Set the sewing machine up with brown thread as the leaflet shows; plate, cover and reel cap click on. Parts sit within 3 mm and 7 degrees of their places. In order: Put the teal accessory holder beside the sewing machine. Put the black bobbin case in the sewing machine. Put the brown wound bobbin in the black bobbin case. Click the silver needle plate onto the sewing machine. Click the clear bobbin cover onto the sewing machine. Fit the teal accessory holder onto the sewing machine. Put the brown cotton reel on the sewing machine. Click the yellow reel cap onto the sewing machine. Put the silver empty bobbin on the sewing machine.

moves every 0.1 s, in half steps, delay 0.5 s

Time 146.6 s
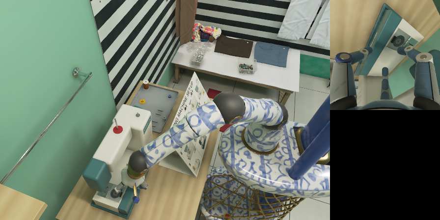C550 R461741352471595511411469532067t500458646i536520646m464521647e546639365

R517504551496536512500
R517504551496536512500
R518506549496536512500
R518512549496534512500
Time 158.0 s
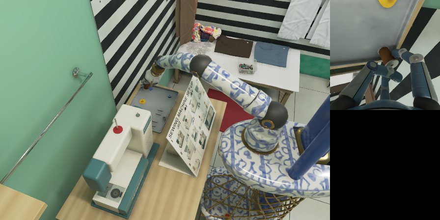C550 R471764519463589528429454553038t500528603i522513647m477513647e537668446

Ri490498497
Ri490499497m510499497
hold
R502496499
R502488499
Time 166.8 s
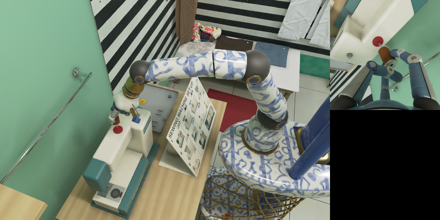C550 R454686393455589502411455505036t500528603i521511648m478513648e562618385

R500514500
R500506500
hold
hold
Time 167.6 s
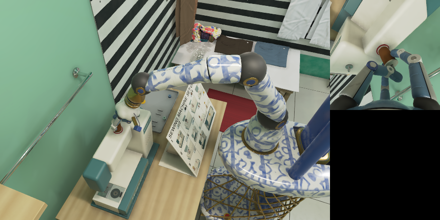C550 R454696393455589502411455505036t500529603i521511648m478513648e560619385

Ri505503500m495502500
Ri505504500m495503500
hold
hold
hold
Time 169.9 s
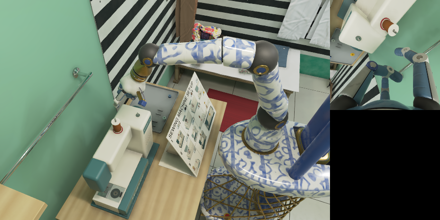C550 R460676413452587506413451510048t500529603i529517647m471517647e570613393

R522550607501510502500
R516564599501508502500
R512574594500506500500
R506586583499504498500
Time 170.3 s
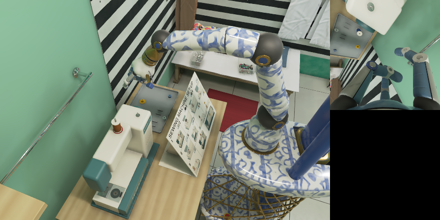C550 R467678438449585511417448518048t500528603i529517647m471517647e572612399

R502594574499502496500
R500600566499500496500
R497604561499498496500
R493606556498498494500
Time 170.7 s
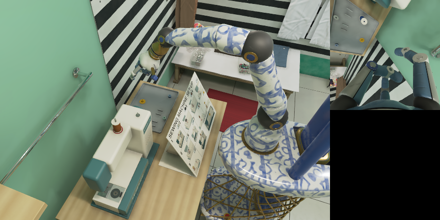C550 R470691460449585514418447523048t500529603i529517647m471517647e566615406

R494610552500498494500
R493610548500498494500
R494610545498498494500e452572548
R492612540497498493500e452580544
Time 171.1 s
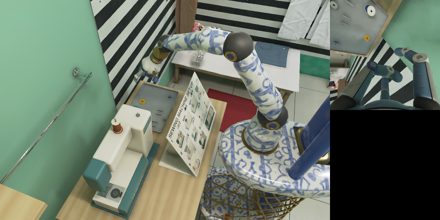C550 R470712475452587514416450524048t500528603i529517647m471517647e555624417

R491614531498500490500
R491610523498500490500
R491598516499500492500
R493572509500500494500
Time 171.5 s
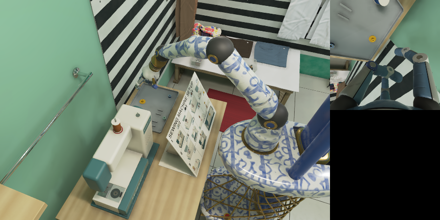C550 R469735485457590512414455523048t500529603i529517647m471517647e545638428

R494544502
R497520499499500498500
hold
hold
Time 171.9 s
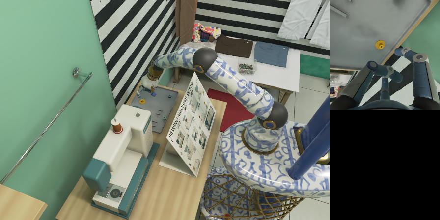C550 R468758491464593510410463524048t500528603i529517647m471517647e536655435

hold
hold
hold
hold
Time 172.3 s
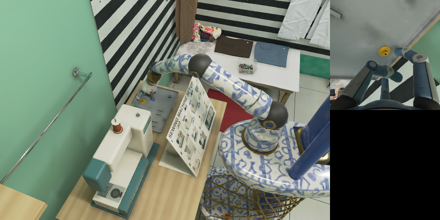C550 R467764492466594509410465524048t500529603i529517647m471517647e535661437

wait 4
R498502501
R496506501501500502500t500500499
R499510503
R501512502t500499500
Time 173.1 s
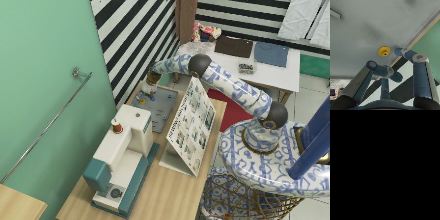C550 R467764492466594509410465524048t500528603i529517647m471517647e535660437

R500512500t500500501
R500510500
R500510500
R500510500
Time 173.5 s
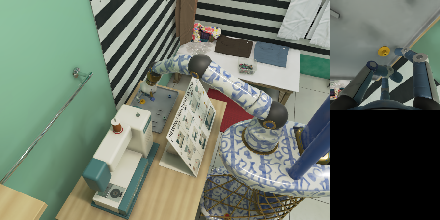C550 R467765492465593510410464524048t500529602i529517647m471517647e534661437

R500510500t500500499
R500510500
R500510500
R500512500
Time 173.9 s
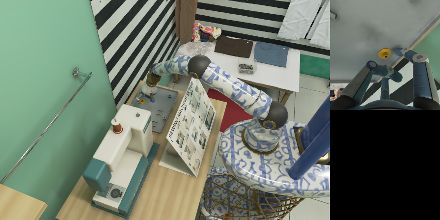C550 R467768492465593510410464524048t500528603i529517647m471517647e534663438

R500512500t500500501
R500510500
R500500500t500500499
Rt500500499m499499499
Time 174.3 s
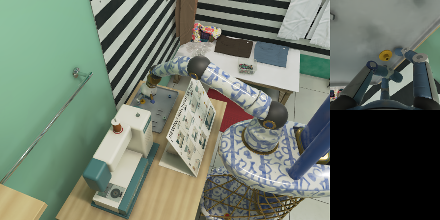C550 R467770492465593510410464524048t500529602i529517647m471517647e534664438

hold
Rt500500501m498499499
Rm499500500
Rm500500501
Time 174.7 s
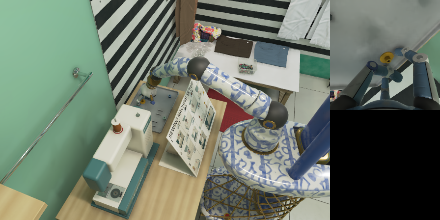C550 R467772492465593510410463524048t500528603i529517647m471517647e534665439

R501498497m501501501
R501494497
R500488500t500500499
R500490500t500499500
R500496500t500499500
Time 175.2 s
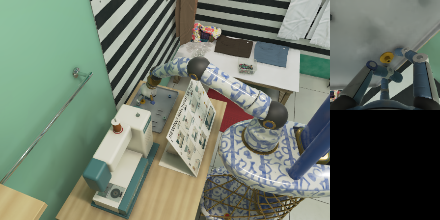C550 R467772492465593510410464524049t500528603i529517647m470516646e534665439

Rt500500501
hold
Ri495497500m504497500
Rt500500499i497498501m503498501
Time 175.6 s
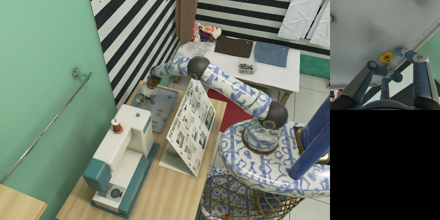C550 R467770492465593510410464524048t500529602i529517647m471517647e534664438

Ri497498501m503498501
Ri497498501m503498501
Ri497498501m503498501
Ri497498501m503498501
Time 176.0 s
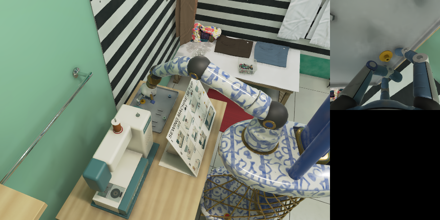C550 R467770492465593510410464524048t500528603i529517647m471517647e534664438

Ri497498501m503498501
Ri497498501m503498501
Ri496498500m504498500
Ri495497499m505498499
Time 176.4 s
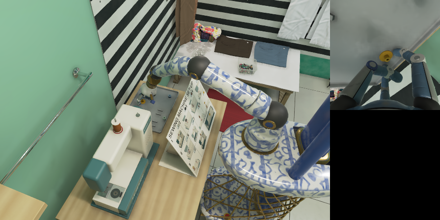C550 R467770492465593510410464524042t500528602i525515648m475515648e534664438

Ri495497499m505497499
Ri495497499m505497499
Ri495497499m505497499
Ri495497499m505497499
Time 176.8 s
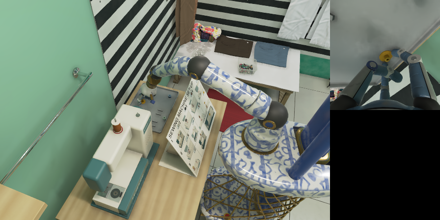C550 R467770492465593510410464524036t500528602i521512649m478512649e534664438

Ri494497498
Rm506497498
hold
Ri498499499
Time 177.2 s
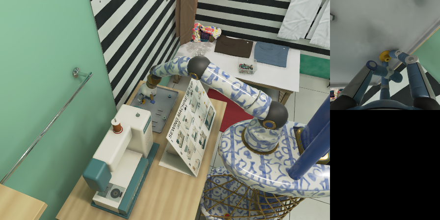C550 R467770492465593510410464524028t500528602i516509648m483510648e534664438

hold
R500498500m504498498
R500496500
R500490500
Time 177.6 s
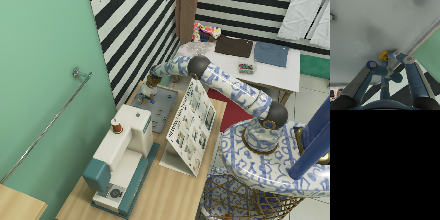C550 R467770492465593510410464524025t500528602i514507648m485508649e534664438

R500482500
R500484500i497499499
R500492500
Rm503500500
hold
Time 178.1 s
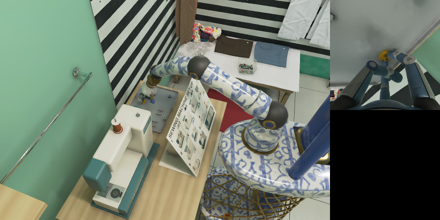C550 R467769492465593510410464524024t500528602i514507648m486507647e534663438

hold
R500496500
R502492499
R503486497
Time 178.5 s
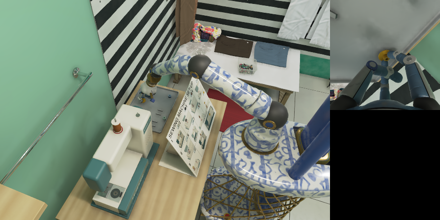C550 R467767492465593510410464524023t500528602i514507648m486507647e534662438

R503480497
R501478497
R501478497
R503484497
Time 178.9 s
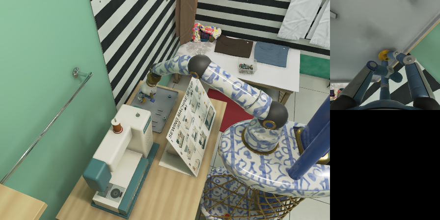C550 R467766492465593510410464524023t500528602i514507648m486507648e535662437

R502490499
R500494500
hold
hold
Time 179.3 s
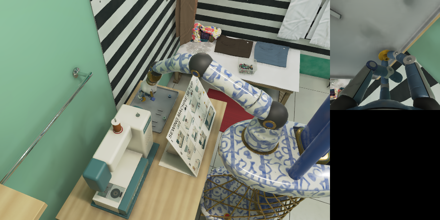C550 R467762491465593510410464524023t500528602i514507648m486507648e535658436

R501488497
R503470497
R506444493
R508420488
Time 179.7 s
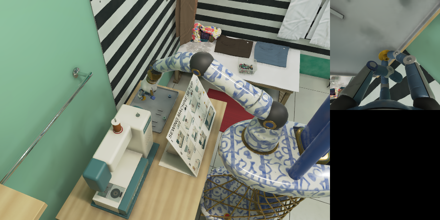C550 R467761491465593510410464524023t500528602i514507648m486507648e536657436

R508402482499498498500
R511396479
R510394470
R511396462e529440453
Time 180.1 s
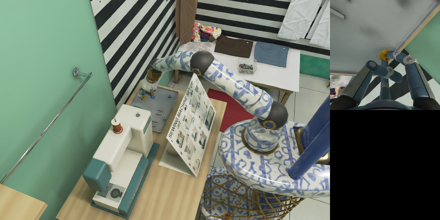C550 R468756490465593510410464524023t500528602i514507648m486507648e537653434

R512400453499498498500e530444450
R512402446e535446450
R512406442499496498500e537450452
R510408436
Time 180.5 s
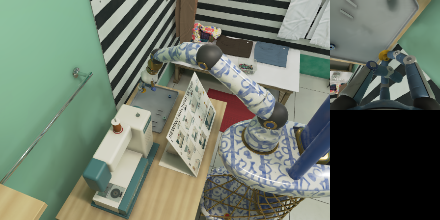C550 R470736486465593510410464523023t500528602i514507648m486507648e543639427

R511410434499496498500
R510412430499496498500
R506416427499496498500
R502422422499496498500
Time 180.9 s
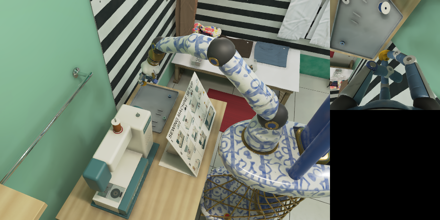C550 R472715476465593509410464522023t500528602i514507648m486507648e551627416

R496428416499494498500
R489434410499494498500
R481446405499494498500
R473458401499494498500
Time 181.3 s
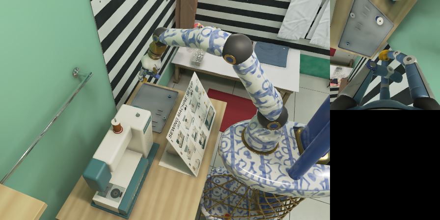C550 R475697462465593508409464519023t500528602i514507648m486507648e560619407

R464472400499492498500
R458484400498492501500
R455492399498492501500
R453496400500492500500
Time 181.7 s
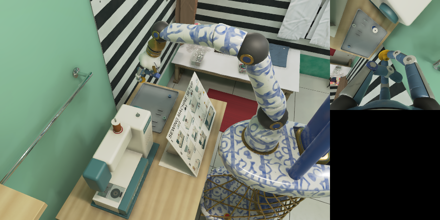C550 R474682444465593507408464516023t500528602i514507648m486507648e567615401

R453500400500492500500
R456504406500494500500e467522463
R461508419500494500500e470524466
R466512434499494503500
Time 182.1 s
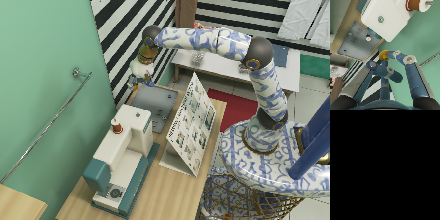C550 R466677423465593505407464511023t500528602i514507648m486507648e565616395

R477510457499496503500
R488504475
R495502487
hold
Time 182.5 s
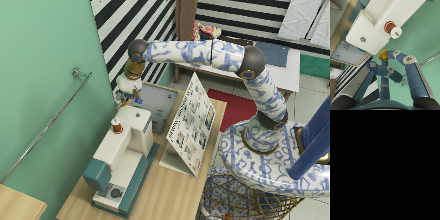C550 R457677402465594503407465507023t500528602i514507648m486507648e558620388

hold
hold
hold
hold
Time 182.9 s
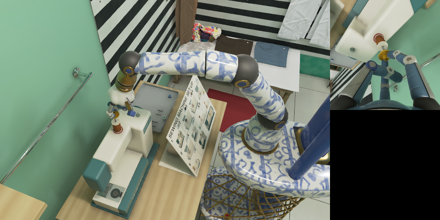C550 R452679393465593502407464505023t500528602i514507648m486507648e555623386

R500502500
R500504500501500497500
R498508501
R498510501501500497500
R500510500503500497500
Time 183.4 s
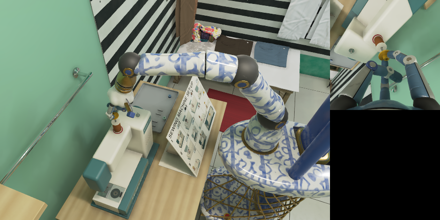C550 R452679393464593502407464505023t500528602i514507648m486507648e555623386

R500508500503500497500
R500510500501500497500
R500510500
R500510500
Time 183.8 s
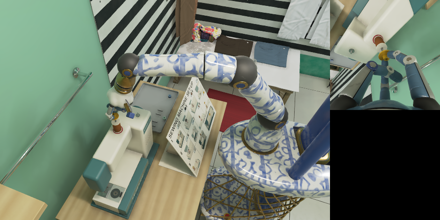C550 R452680393466594503406466504023t500528602i514507648m486507648e554623386

R500510500
R500510500
R500510500
R500510500
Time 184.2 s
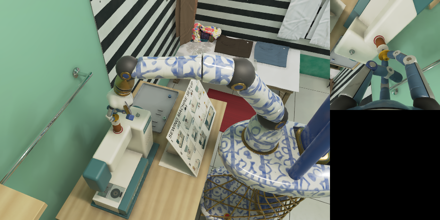C550 R452682393467594504406467504023t500528602i514507648m486507648e553624385

R500510500
R501510502
R500512500
R500512500
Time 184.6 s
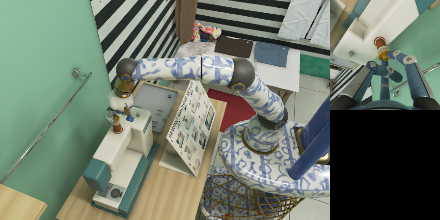C550 R452685393467594504406467504023t500528602i514507648m486507648e553624385

R500510500
R500500500t500500499
hold
Rt500500501
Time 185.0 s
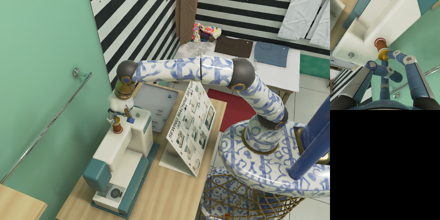C550 R452687393467594504406467504023t500528602i514506648m486507648e553624385

hold
hold
hold
hold
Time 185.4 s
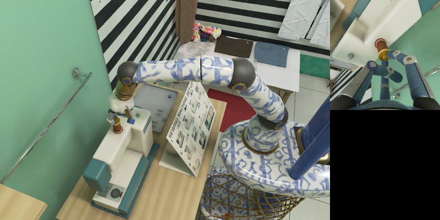C550 R452687393467594504406467504023t500528601i513506647m486507648e553624385

R500506500
R501510502
R501514502
hold
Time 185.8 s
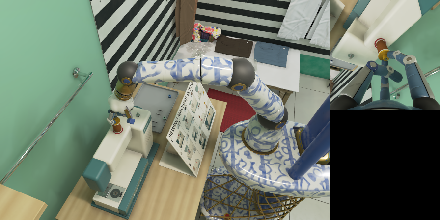C550 R452687393467594504406467504023t500528603i513506647m486507648e553624385

R498514501m502499500
hold
R498514501
Rt500500499
hold
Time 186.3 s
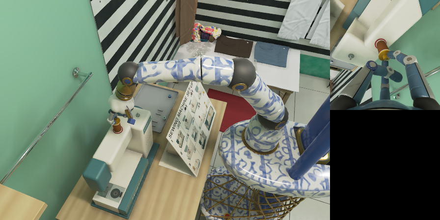C550 R452688393467594504406467504024t500528603i514507647m487508648e553624385

hold
R498502501t500500501
hold
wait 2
Rt500500499
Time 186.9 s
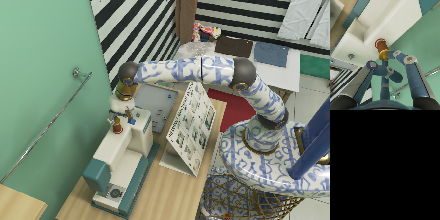C550 R452688393466594504406466504024t500528602i514507647m487508648e553624385

hold
Ri503501500m497501500
hold
hold
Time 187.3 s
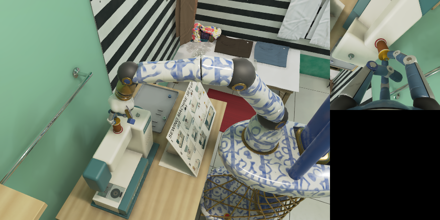C550 R452687393467594504406467504023t500528602i514507648m487508649e553624385

Ri502502500m498502500
Ri502502500m498502500
hold
Rt500500499i503501500m497501500
Ri505502501m495502501
Rt500500501i506502502m495502501
Ri506503502m496502501
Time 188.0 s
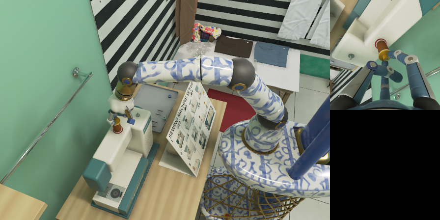C550 R452688393467594504406467504026t500528602i515508647m485509648e553624385

R500500500i503502500m498502499
Ri502502499m498502499
Ri502502499m498502499
R500498500t500500499i501502499
R500492500m499500499
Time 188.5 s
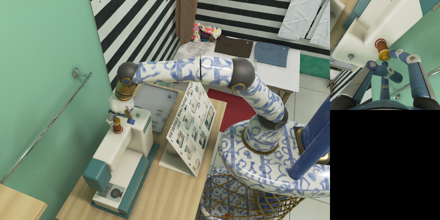C550 R452688393467594504406467504033t500528602i520510648m480511649e553624385

R500484500
R500472500t500500501
R501464504t500500501
R508462514498500505500
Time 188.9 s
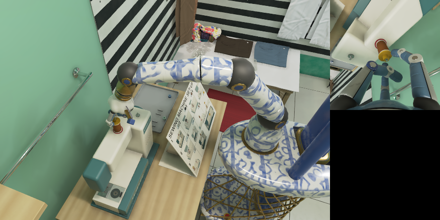C550 R452688393467594504406467504038t500528603i523512647m478513648e553624385

R518464532498502511500
R535478564499506515500t500500499
R550494592505510518500
R558510608506512517500
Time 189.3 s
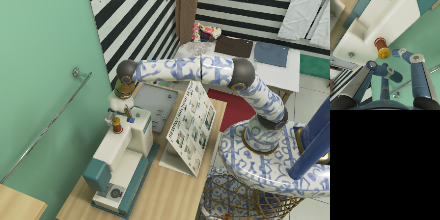C550 R452684393467594504406467504038t500528602i523513646m477513647e553624385

R559518610508514514500t500500501
R558526606507514512500t500500501
R556532607507514512500
R557542605507512508500
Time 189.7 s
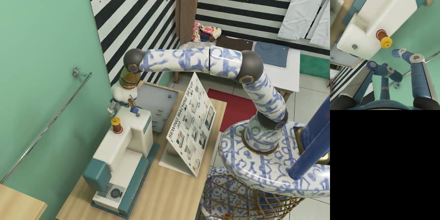C550 R457678403460591504409459507038t500528602i523513646m477513647e564616390

R554552597505512502500t500500499
R551568588500512496500
R548580576496512491500
R542594565494510485500t500500501
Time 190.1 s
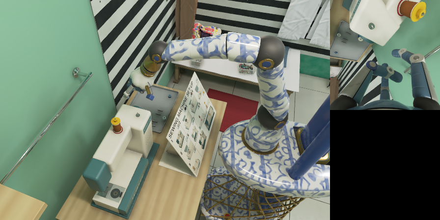C550 R469682426450586513415449513038t500528603i523513646m477513647e576611396

R537606552492510479500t500500501
R532612539490508474500e422536519
R528614530487508473500e416546521
R526616524487508471500t500500499
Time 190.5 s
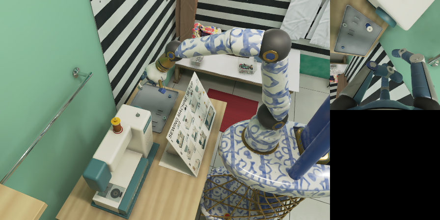C550 R480695446451585519417448519038t500528602i523513646m477513647e576611401

R527618520484506470500
R527618513484506470500
R527620509484506470500t500500501
R524612502486506469500t500500501
